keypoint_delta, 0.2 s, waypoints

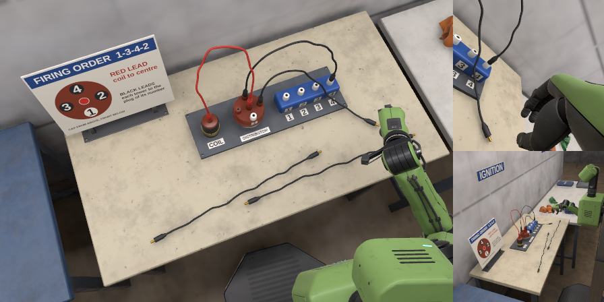R 462 1059 434, 32 91 26, -5 -25 97, 24, tips 15 27 124, 24 66 125, 7 66 126, -10 41 66. Base. Camera 1242, 0 95 32, 100 0 0

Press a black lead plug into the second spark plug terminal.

R503500507497502495499503496t500500501m501501500r500500500
